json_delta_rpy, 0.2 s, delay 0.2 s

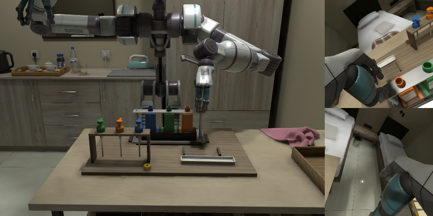R 529 -514 521, 0 1 -100, 91 -42 0, 119, tips 21 -14 152, 30 130 154, 6 130 155. L 663 189 175, 0 -2 -100, -100 0 0, 26, tips 33 -39 151, 34 -85 155, 9 -85 155. Base. Camera 1794 49 535, -95 -2 -31, -2 100 0

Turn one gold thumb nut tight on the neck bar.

{"left": {"position": {"x": -6.3, "y": -13.6, "z": -0.2}, "rotation": {"roll": 0.1, "pitch": -0.9, "yaw": -0.1}, "grip": 0.25, "thumb": {"thumb_x": -1.2, "thumb_y": 3.4, "thumb_z": 0.5}}, "base": {"forward": 0.0, "left": 1.0, "turn_left": 0.2}}
